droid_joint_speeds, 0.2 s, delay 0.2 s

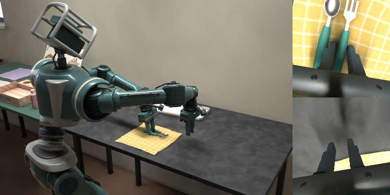R joints 103 53 -120 91 -82 70 -68, 496 -325 847, 1 0 -100, -98 -21 -1, 24. L joints 80 0 -99 81 -100 68 6, 421 -121 797, 5 -20 -98, -98 -21 -1, 23. Torso joints 340. Base. Camera -573 -1292 1620, 59 71 -38, 76 -65 -3

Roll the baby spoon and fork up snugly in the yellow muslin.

[-0.11, -0.22, 0.08, -0.11, 0.08, -0.03, 0.09, 0.73, 0.18, 0.18, 0.13, 0.08, 0.20, 0.21, -0.16, 0.79, 0.000, 0.000, 0.000, 0.00]
